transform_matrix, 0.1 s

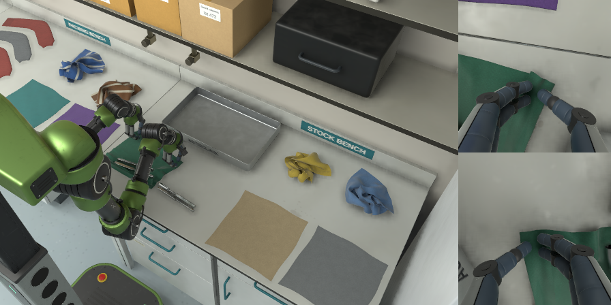R 547 -103 18, 0 0 -100, -98 18 0, 8, tips 0 -13 146, 12 12 146, -12 12 147. L 578 123 18, 0 0 -100, 100 5 0, 8, tips 0 13 146, 12 -12 147, -12 -12 146. Base. Camera -282 -909 1437, 53 35 -77, 54 -84 -1
right matrix: -0.177 -0.984 0.001 0.547 -0.984 0.177 0.001 -0.103 -0.001 -0.001 -1.000 0.018; gripper: 0.008; thumb: 0.000 -0.013 0.146; index: 0.012 0.012 0.146; middle: -0.012 0.012 0.147
left matrix: -0.054 0.999 -0.001 0.578 0.999 0.054 -0.003 0.123 -0.003 -0.001 -1.000 0.018; gripper: 0.008; thumb: 0.000 0.013 0.146; index: 0.012 -0.012 0.147; middle: -0.012 -0.012 0.146
base: 0.000 0.000 0.000

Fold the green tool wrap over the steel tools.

right matrix: -0.117 -0.993 0.008 0.564 -0.993 0.117 0.005 -0.095 -0.006 -0.007 -1.000 0.017; gripper: 0.009; thumb: 0.000 -0.013 0.145; index: 0.012 0.013 0.147
left matrix: -0.106 0.994 -0.002 0.582 0.994 0.106 -0.003 0.134 -0.002 -0.002 -1.000 0.017; gripper: 0.009; thumb: 0.000 0.014 0.145; index: 0.012 -0.013 0.147; middle: -0.012 -0.012 0.147
